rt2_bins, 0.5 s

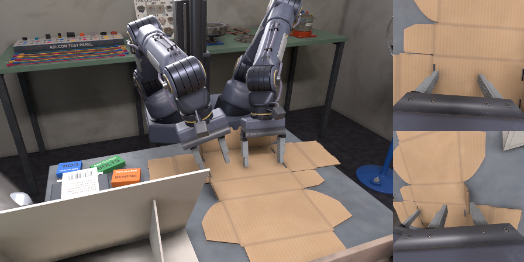R 634 -113 83, 1 29 -96, -2 -96 -29, 51. L 563 51 17, 28 -2 -96, -5 -100 0, 90. Base. Camera 1225 -289 495, -86 20 -47, 23 97 -1

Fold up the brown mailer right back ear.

0 128 155 128 167 127 129 138 128 128 128 128 128 128 46 128 128 128
